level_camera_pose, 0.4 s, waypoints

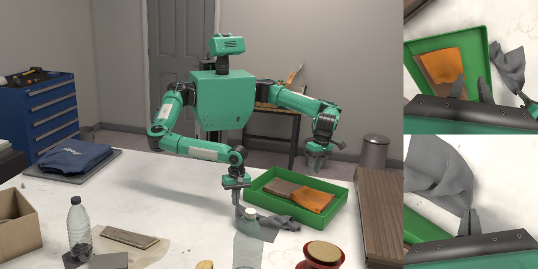R 154 811 1367, 2 100 -1, -97 1 -23, 2. L 473 677 1401, -13 99 -4, -86 -14 -50, 29. Base. Camera 1687, 1 35 94, 100 -2 0
R539703592502600499403501477002 L618669600487599496414486450029 B500500500

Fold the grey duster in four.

R528702598500600501405501469004 L602672598491599494408489463029
